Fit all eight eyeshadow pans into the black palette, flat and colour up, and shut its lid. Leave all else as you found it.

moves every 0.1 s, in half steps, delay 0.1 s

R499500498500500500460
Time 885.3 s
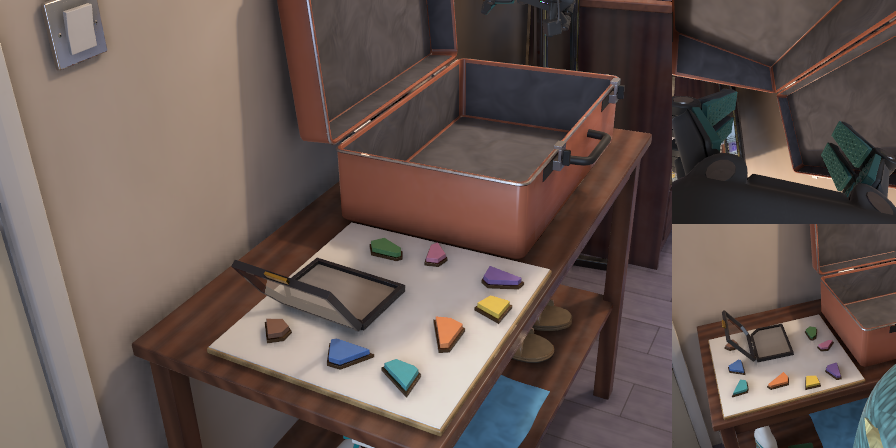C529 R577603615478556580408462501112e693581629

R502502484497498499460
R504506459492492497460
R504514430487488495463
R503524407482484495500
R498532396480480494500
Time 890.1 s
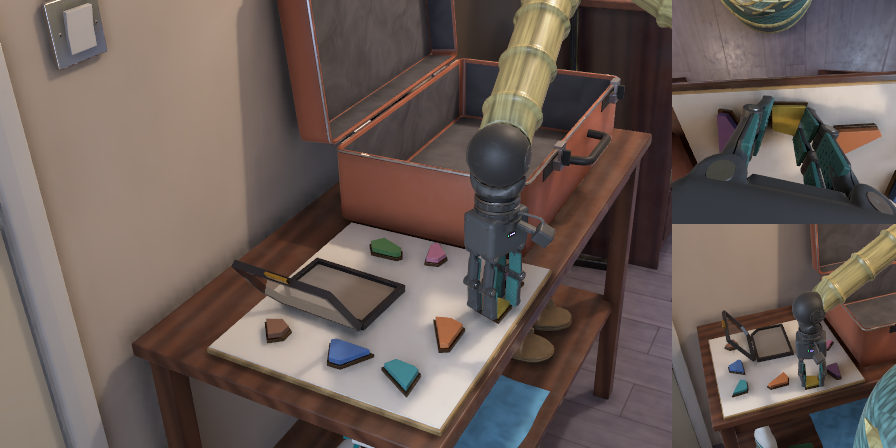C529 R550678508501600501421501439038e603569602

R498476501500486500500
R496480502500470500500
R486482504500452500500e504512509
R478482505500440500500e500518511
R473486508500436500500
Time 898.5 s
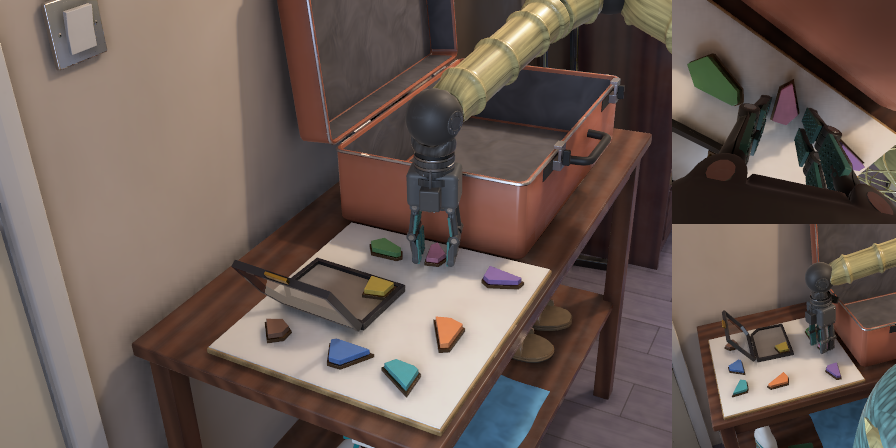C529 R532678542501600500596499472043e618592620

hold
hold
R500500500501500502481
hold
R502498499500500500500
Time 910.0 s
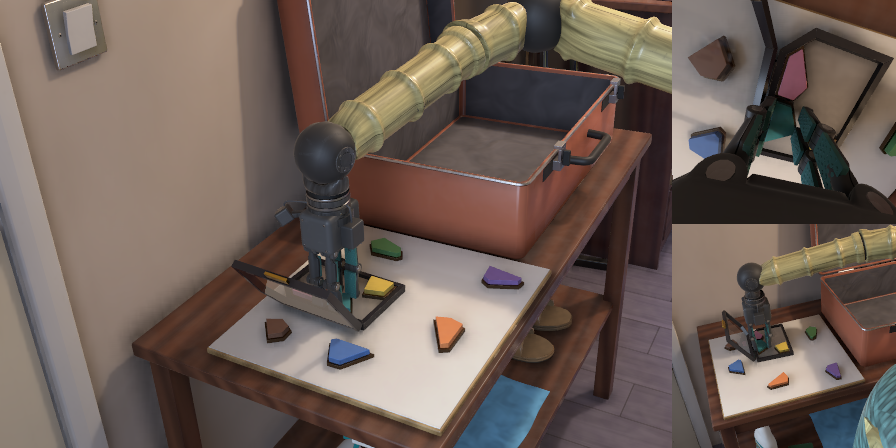C529 R491677514501600500557499582032e579598591

hold
hold
R500500500
hold
hold
R500500500500500500510
R500500500500500500505
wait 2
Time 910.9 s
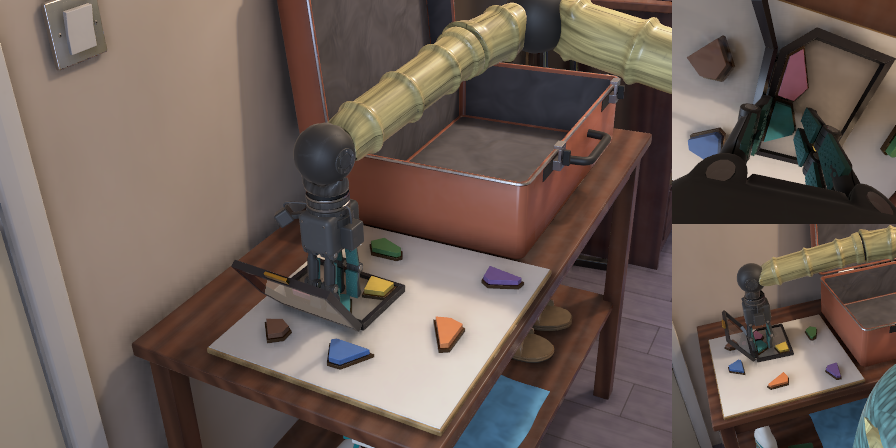C529 R491677514501600500557499582042e579598592

R499496498
R500486500
R507476501
R528474503500502500500
R553476507500504500515
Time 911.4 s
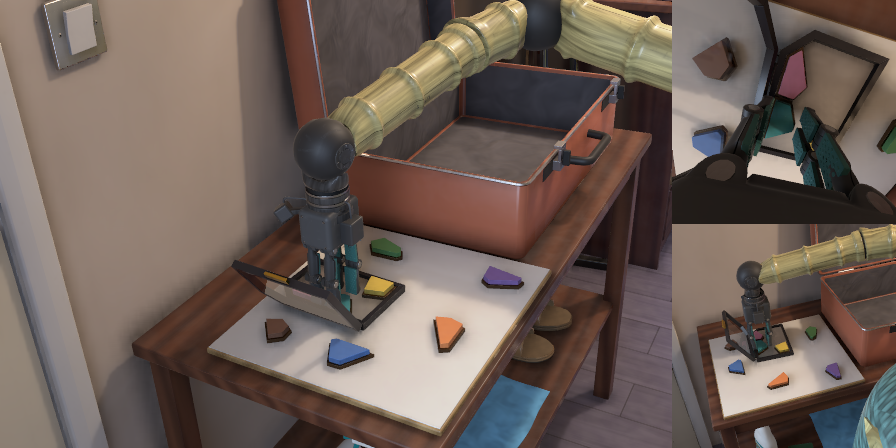C529 R492673514501600500557499582037e581596593

R582480512500506500500
R600484515500506500500
R608492516500508500500
R609496515500508500500e568494555
R610500517499508498500e566500550
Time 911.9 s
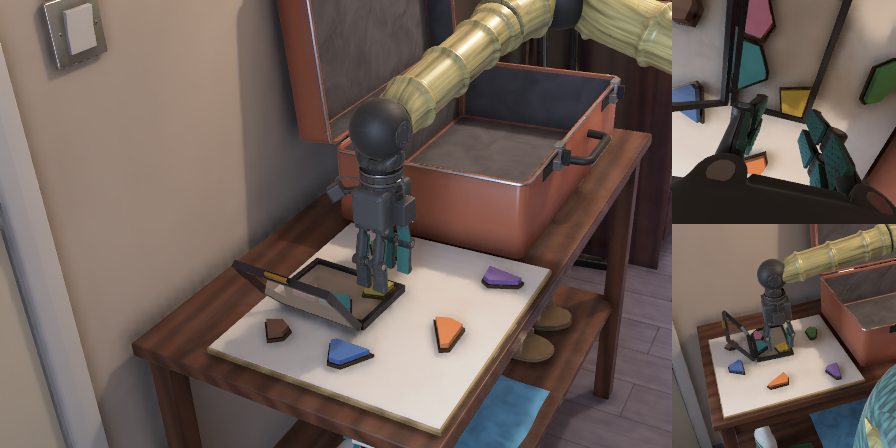C529 R516670518499600501562500578052e597591607

R610500517501508497500e567500549
R610502517501508497500
R608506516499506498500
R602510514499506498500
R586512513499506498500
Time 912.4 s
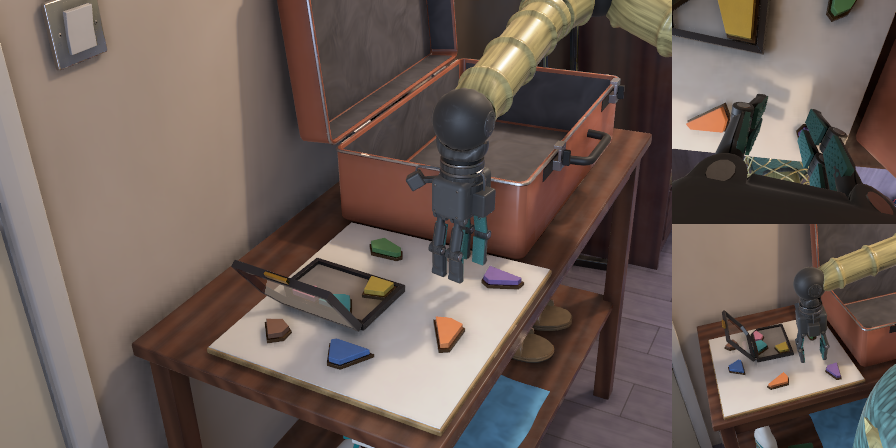C529 R545670522499600500567500574052e616592619

R560516508501504497500
R537516506501502497500
R516510502
hold
hold
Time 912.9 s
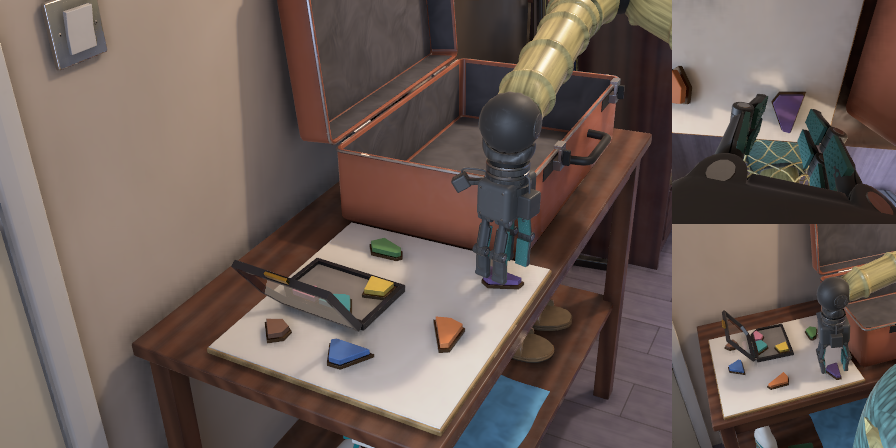C529 R557674524500600501569500572052e621593622

hold
hold
R497510499500500500497
R497518499
R499520498e497514503
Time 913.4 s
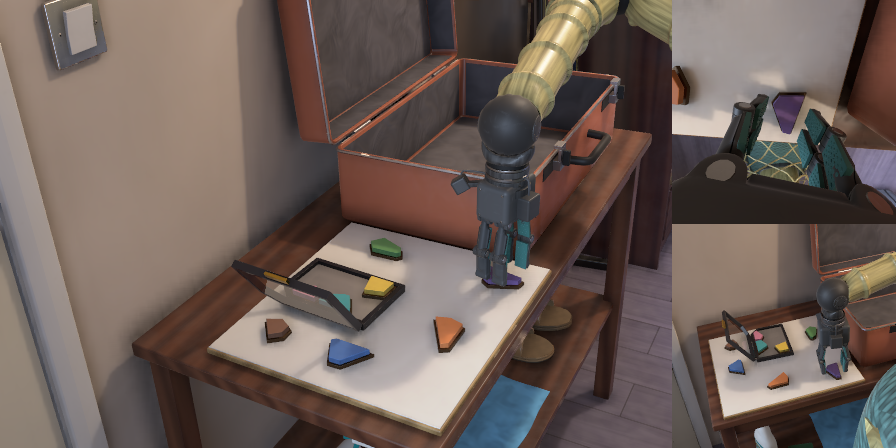C529 R556675524500600501569499572049e621593622

R500514500e496514500
R500508500
hold
hold
R500500500500502500481
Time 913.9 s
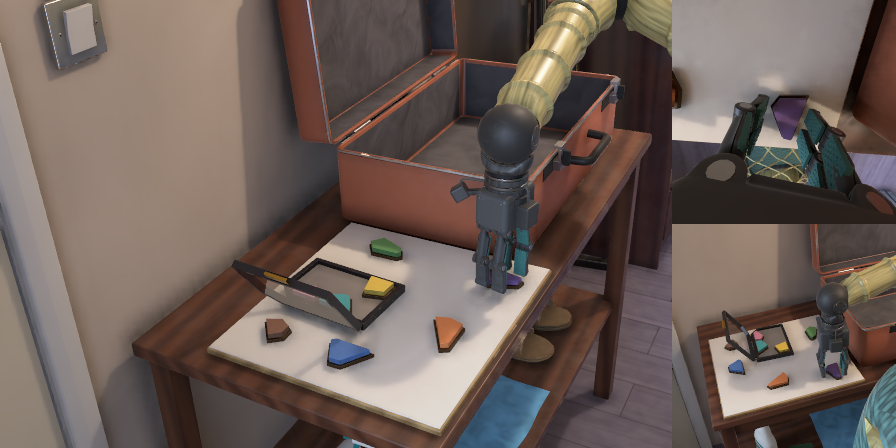C529 R556678524500600501569499572049e620595622

hold
hold
hold
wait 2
R499488498
R497476499500502500500
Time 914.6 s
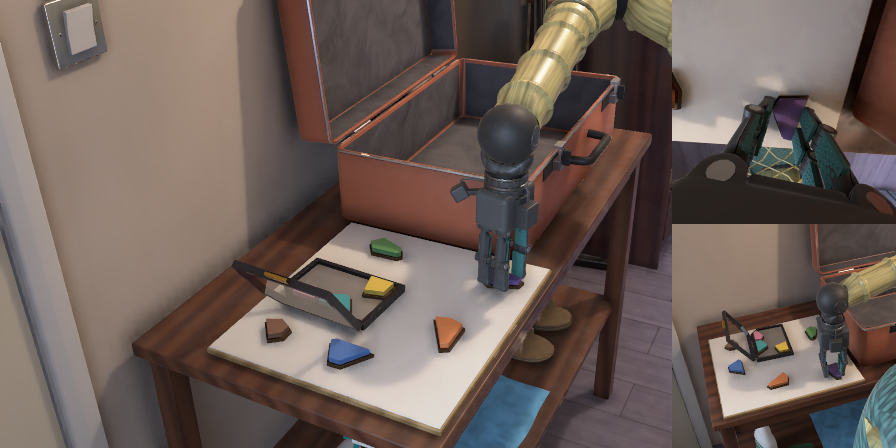C529 R556678524500600501570499572035e620595622

R487468495500514500500
R467468490500530500500
R439472485500546500500
R419478479500560500500
R409484476500564500500e436486458
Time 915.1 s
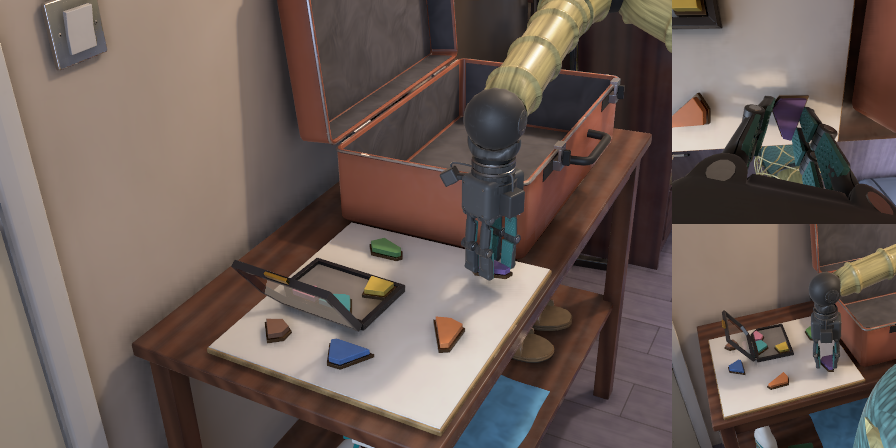C529 R547670522501600501586499551035e613589616

R405490476498566501500
R404496476499566503500
R404498476501566502500
R404502476501566502500
R404504476501564502500
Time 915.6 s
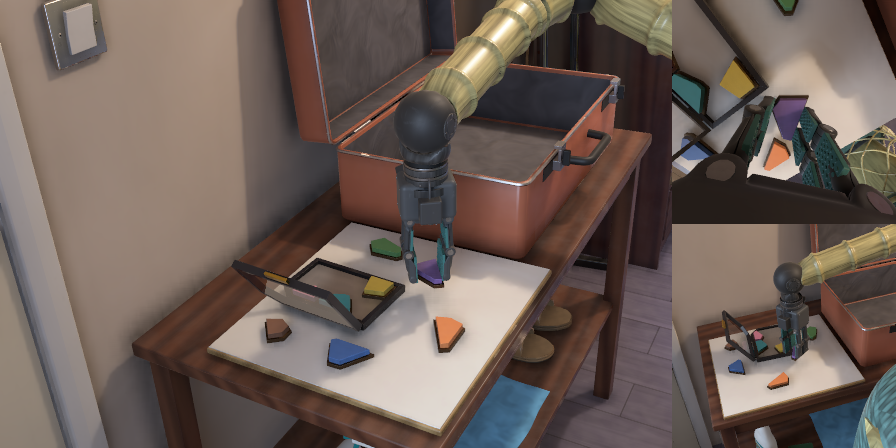C529 R524668516501600500600499498035e598587606

R410508478501562502500e443504451
R419512481501558502500
R442518486499544503500
R464518492499530503500
R484512498501514502500
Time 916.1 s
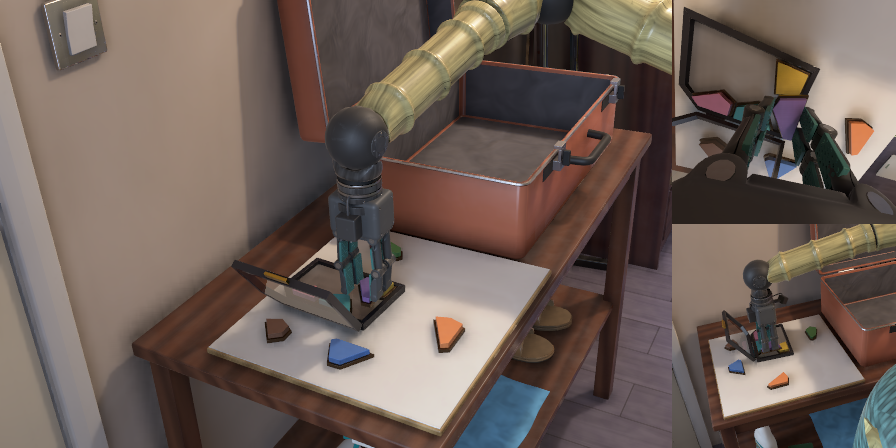C529 R502671511501600500585499447035e584587593

R496504500501504502500
hold
hold
hold
hold
hold
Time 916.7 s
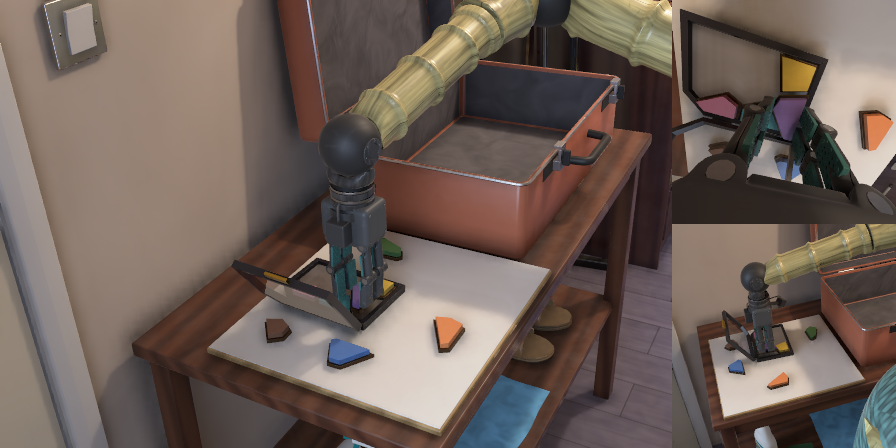C529 R499672511500600500581500442035e583588592

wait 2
R502502499
R502506499
R502510499
R502510499
R502510499
R500508500
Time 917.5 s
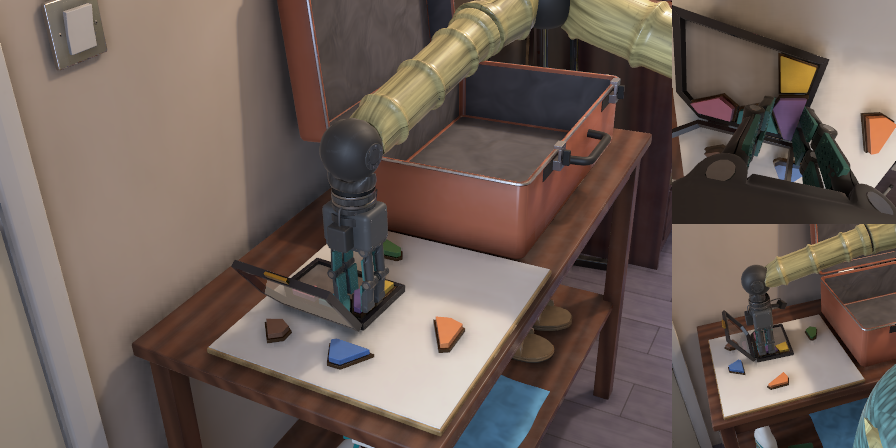C529 R500674511500600500581500442035e583588592

hold
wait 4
R500502500500500500510
R500502500500500500505
hold
hold
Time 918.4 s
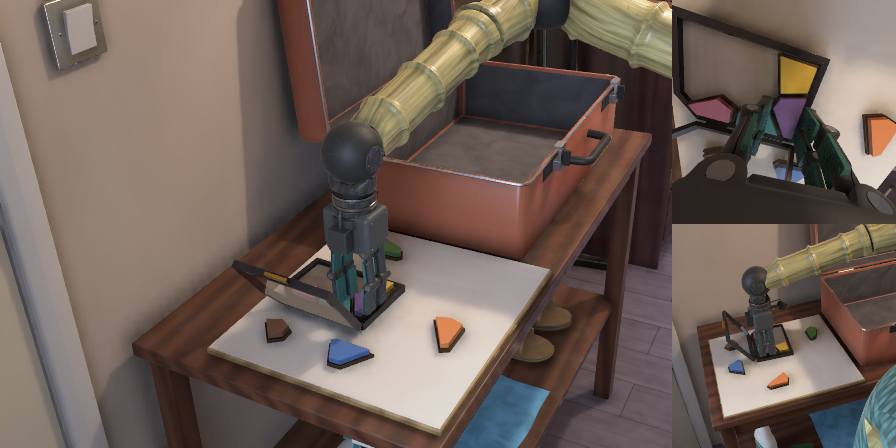C529 R500675511500600501581500442042e583589592

hold
hold
R501494497
R501484497
R502468499499492498500
R502452499499478498500
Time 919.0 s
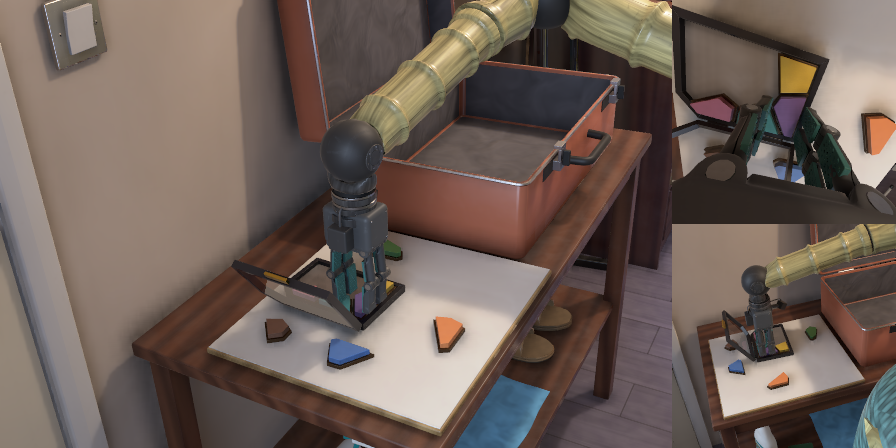C529 R500674511500600501581500442040e583588592

R505432491500462500533
R509412481500448500500
R510400463500438500500
R506408445502436499500
R494422426502436499500e470480456
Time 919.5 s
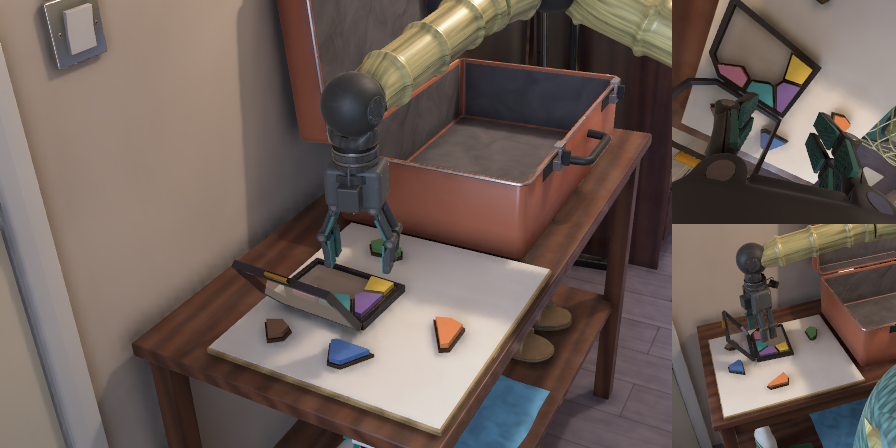C529 R502654507500600500597500476074e585581591

R479440413500436500500
R464458409500436500500
R450474406500436500500
R436494412500438500500
R425512424500440500500
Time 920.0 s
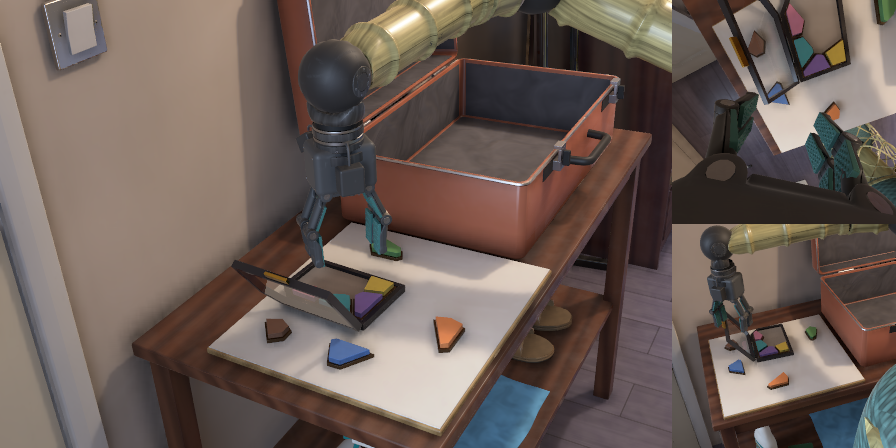C529 R493639482500600501591499541073e570579570

R419534446500456500500
R421556469501480502500
R433576492
R454588509
R474582516
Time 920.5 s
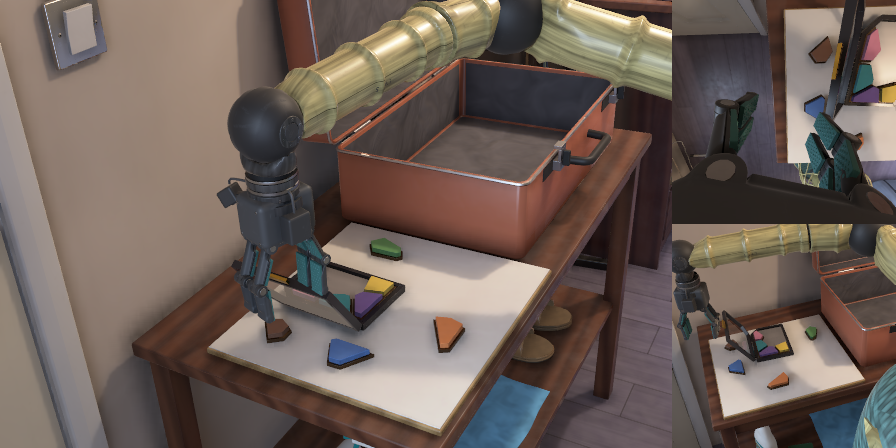C529 R475649472501600501577498563073e559588556

R489562514
R500528511
R513494514500500500500
R521470523
R524462531
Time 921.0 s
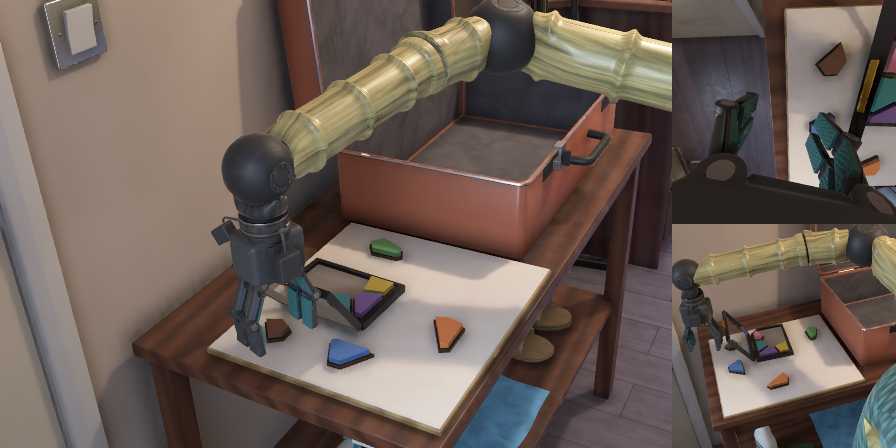C529 R472662475501600501577499563073e558594557

R529464536
R530468539
R532474543
R532480543
R527486536
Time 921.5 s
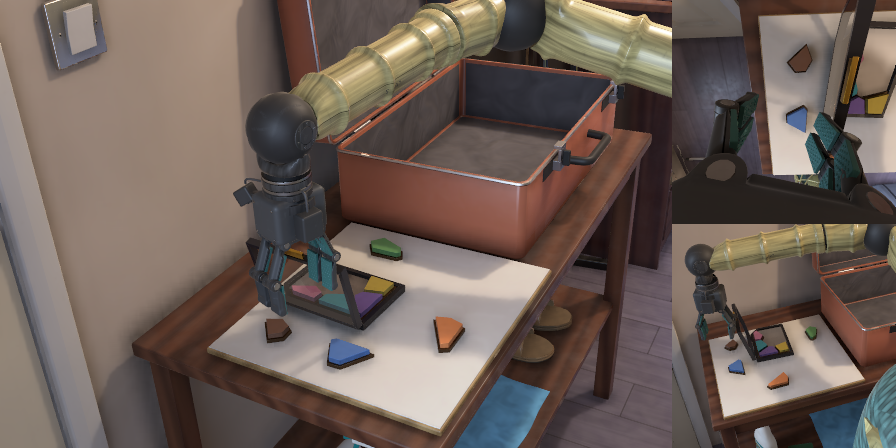C529 R480653485500600501577499563073e565588568

R520494526e517502530
R508498509
R495500493
R489500485
R493500490
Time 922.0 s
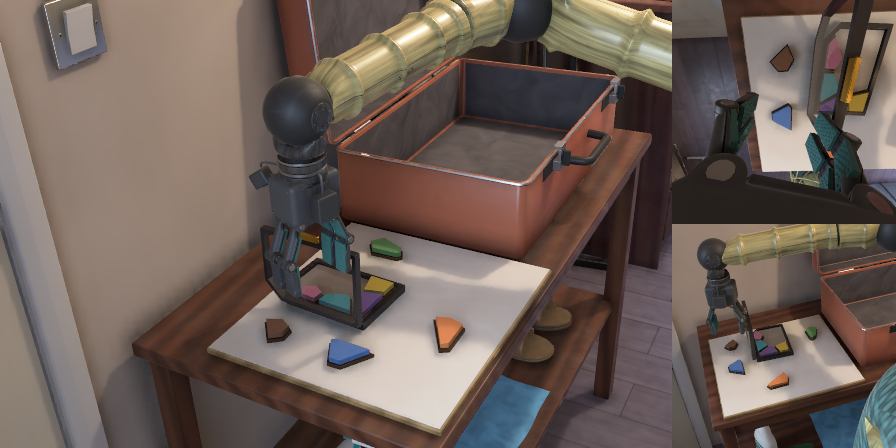C529 R483651489501600501577499563073e568588573

hold
hold
hold
R501504482500512500500
R503514466500526500500
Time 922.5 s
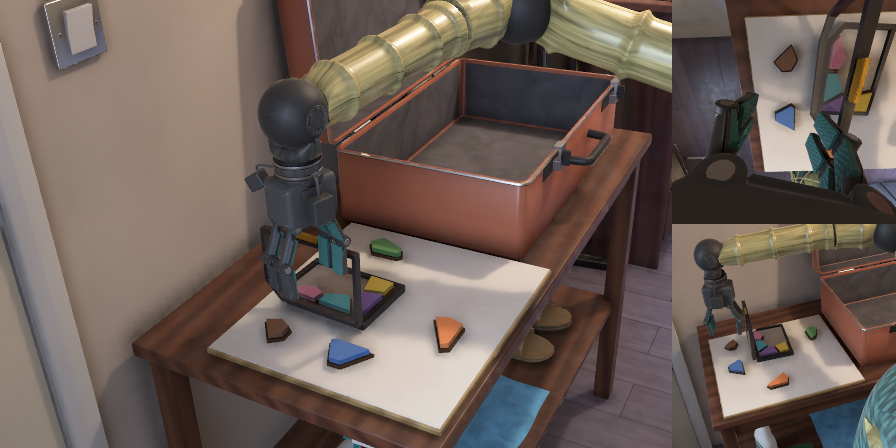C529 R483651489501600501577499563073e568588573

R511532456500540500500
R521546458500550500500
R532556473500554500500
R540560487499554503500
R541558504499552503500
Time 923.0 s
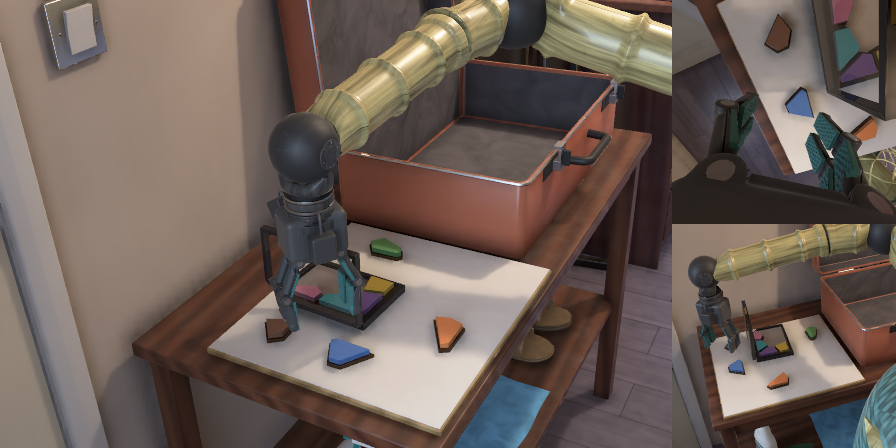C529 R487661480501600501595499530073e565588568

R536554513500548500500
R523542512499536498500
R511530506499524498500
R505514502500512500500
hold
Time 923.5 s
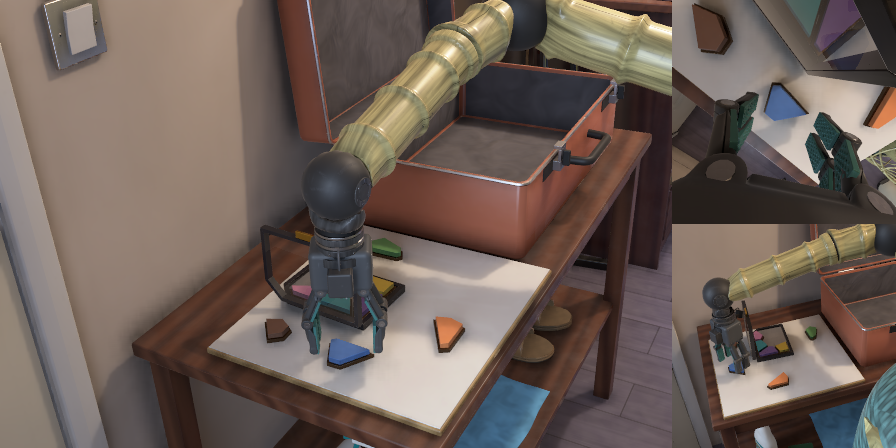C529 R495673481501600501600499492073e567591573

R500500500
hold
hold
hold
R500508500500500500497
R500518500500498500500
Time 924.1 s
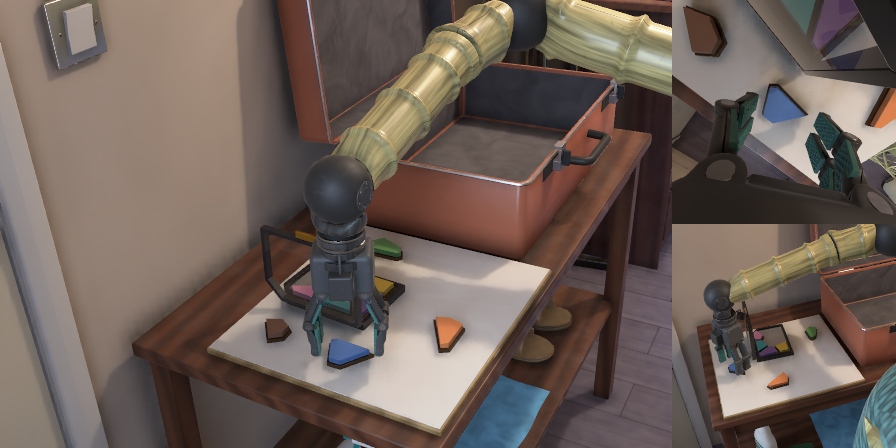C529 R495675482500600501600500491073e567591573

R499520498
R499516498
hold
hold
R502498499500500500481
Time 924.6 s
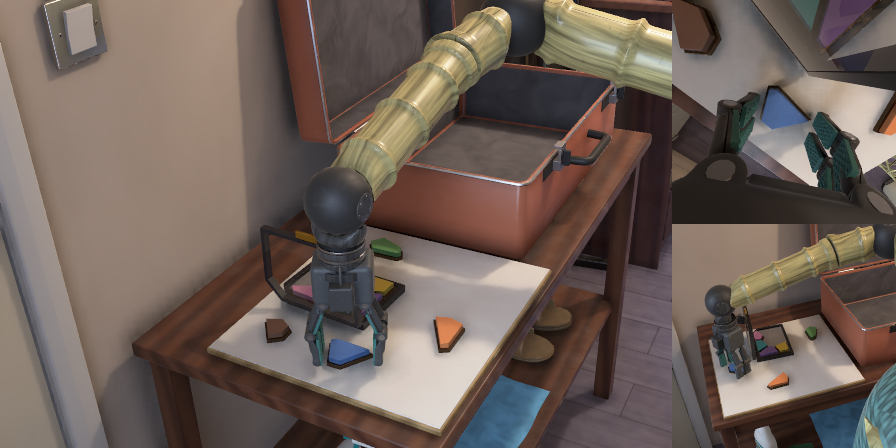C529 R495678482500600501600500492070e567593573

hold
R500500500
hold
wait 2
R500490500
R502476499500498500500
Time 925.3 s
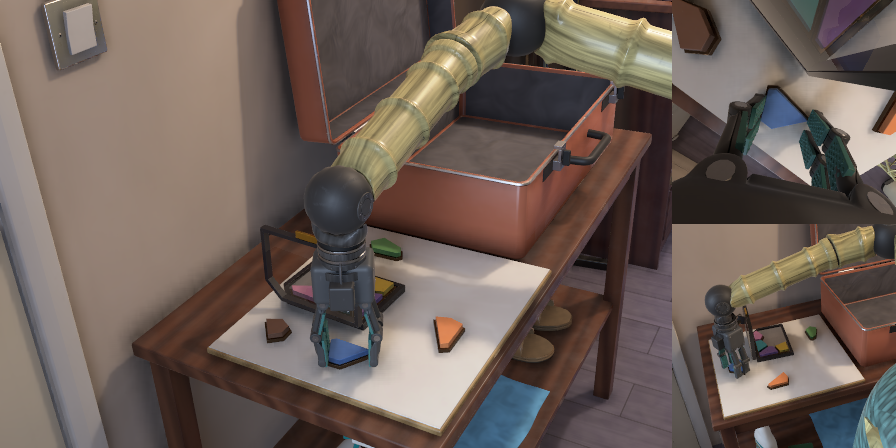C529 R495678482500600501600500492056e567592573

R509460500500486500500
R520452502500470500500
R546444510500452500500e528482534
R571440522500440500500e543480553
R581446536500434500500e552484564
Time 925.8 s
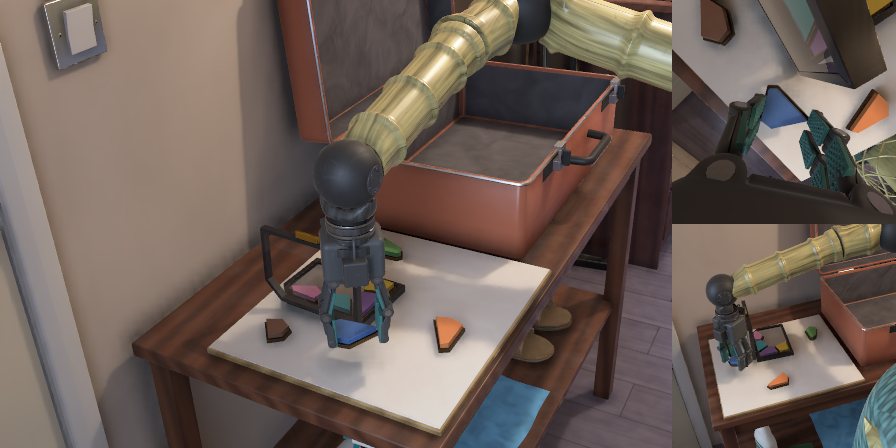C529 R500668482500600501599500513056e570588577

R579456551501432497500e556492569
R565466570501432497500
R548474586501434497500
R521484598501434497500
R492494602501432497500
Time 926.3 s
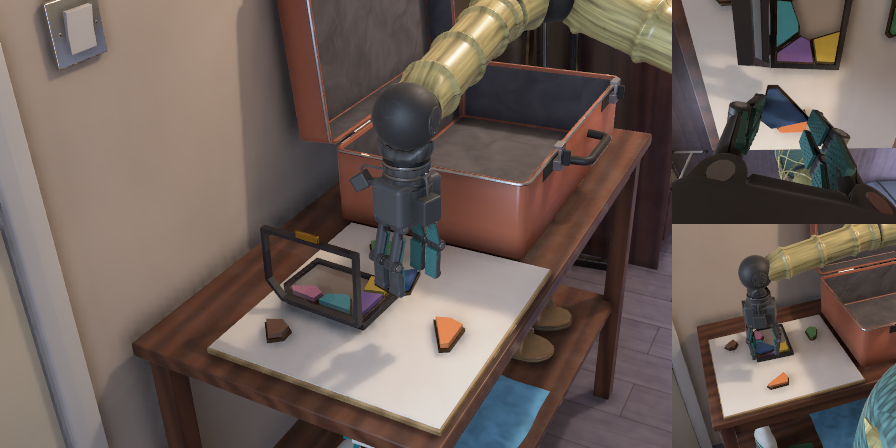C529 R519656500500600500569500572056e590587599

R464504597502432499500
R445510589502436499500e518534525
R430516574502444499500
R419522564503456501500
R411526552503476501500
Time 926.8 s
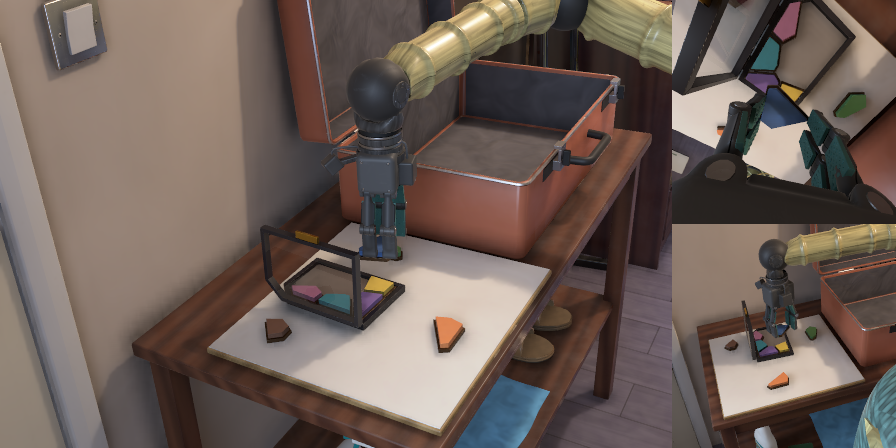C529 R508657522501600500522500597056e594594605

R411534541501492502500
R414544529
R426548519
R449546509
R473536503e482526488
